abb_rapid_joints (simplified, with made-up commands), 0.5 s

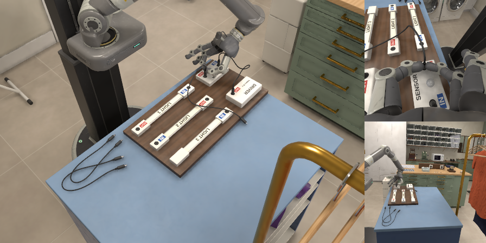R joints -42 51 7 88 -65 114 -141, 424 233 933, -18 -79 -58, -97 23 -2, 3, tips 0 -16 159, 30 95 176, 0 11 162, -30 94 177. Torso joints 768. Base. Camera 1172 -621 1988, -46 43 -77, 72 70 -3
MoveAbsJ [-42.4,51.4,7.4,88.0,-65.3,113.5,-141.2], v10, fine, tool0;
g_MoveTo 3.3;
Set_thumb [0.0,-16.0,159.0];
Set_index [30.3,94.9,176.5];
Set_middle [0.0,10.6,162.2];
Set_ring [-30.3,94.1,176.5];
Set_torso [768.1];
Set_base [0.0,0.0,0.0];

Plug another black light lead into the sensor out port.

MoveAbsJ [-42.3,52.7,7.5,87.5,-65.0,112.7,-140.6], v20, fine, tool0;
g_MoveTo 0.0;
Set_thumb [0.0,7.0,143.1];
Set_index [30.3,94.8,176.6];
Set_middle [0.0,-24.5,133.1];
Set_ring [-30.3,93.7,176.5];
Set_base [0.1,0.0,0.0];
